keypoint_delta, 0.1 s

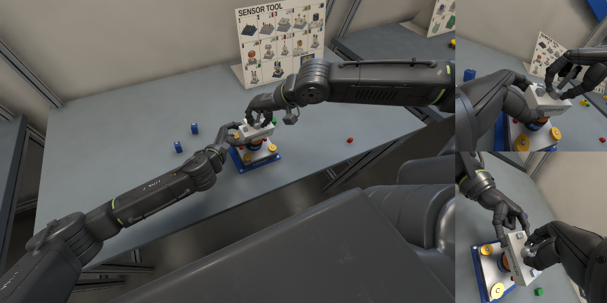R 88 429 372, 0 100 0, -85 0 52, 16, tips 8 25 104, 21 53 105, 5 55 105, -8 36 47, -18 35 43. L 51 461 359, 87 34 36, 39 0 -92, 40, tips 13 -13 105, 20 -65 105, 5 -65 105, -8 -36 47, -18 -35 43. Base. Head -23 57. Camera 581, 0 84 54, 100 0 0

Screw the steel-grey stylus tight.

R500500500485500506516500495t514522492i498492497m500489495r500500500l500500500 L500500499495500514506500487t504464489i498520495m500519493r500500500l500500500 B500500500
